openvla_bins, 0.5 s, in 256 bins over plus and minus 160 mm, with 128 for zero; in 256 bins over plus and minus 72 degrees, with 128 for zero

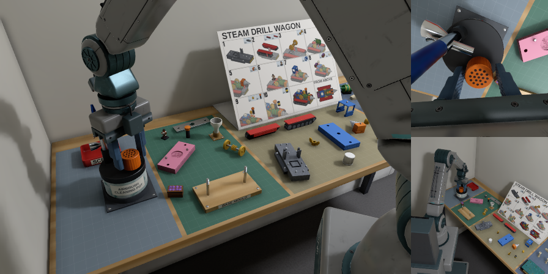R -161 42 609, 2 83 55, 65 -43 63, 49. Base. Camera 1267, -3 -84 -55

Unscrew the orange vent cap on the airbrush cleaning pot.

127 128 128 129 163 151 21 128 128 128
